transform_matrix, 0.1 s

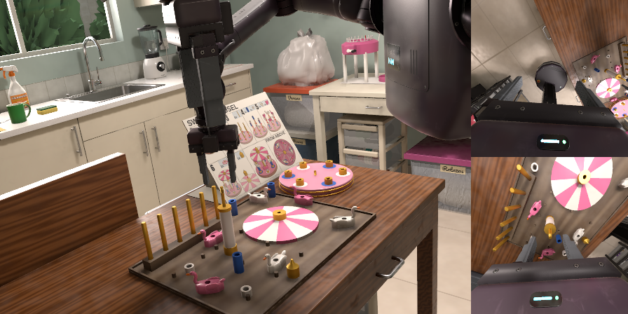R 452 -317 207, 0 0 -100, -98 19 0, 54. L 444 159 478, 0 0 -100, 21 -98 0, 110. Base. Camera 423 702 586, -1 -95 -31, -99 6 -13
right matrix: -0.193 -0.981 -0.002 0.452 -0.981 0.193 -0.003 -0.317 0.004 0.002 -1.000 0.207; gripper: 0.054
left matrix: 0.978 0.208 -0.003 0.444 0.208 -0.978 0.003 0.159 -0.002 -0.004 -1.000 0.478; gripper: 0.110
base: 0.000 0.000 0.000

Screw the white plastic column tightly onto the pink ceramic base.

right matrix: -0.193 -0.981 -0.002 0.452 -0.981 0.193 -0.003 -0.316 0.003 0.001 -1.000 0.204
